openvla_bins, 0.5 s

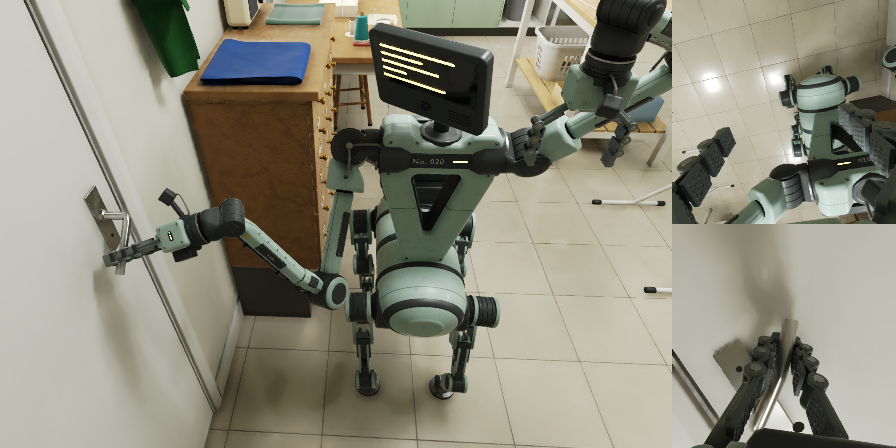R -429 67 851, -94 32 6, -7 -1 -100, 14. L 394 -104 744, 1 74 67, -100 -3 5, 116. Camera 1582, -2 -74 -67

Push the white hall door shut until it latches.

128 121 107 62 127 130 0 128 128 128 128 128 128 255
